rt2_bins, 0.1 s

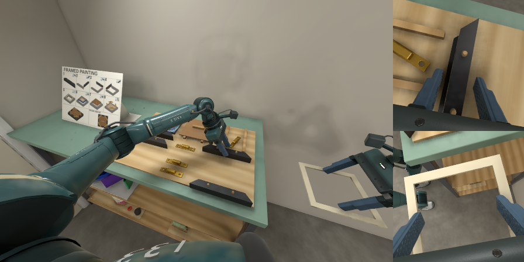R 438 -274 99, 0 50 -87, 100 0 0, 105. L 535 47 46, 0 -51 -86, -100 0 0, 46. Base. Camera 111 28 462, 74 26 -62, 33 -94 0

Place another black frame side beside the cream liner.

0 128 128 128 128 128 128 5 128 128 127 128 128 128 218 128 128 128
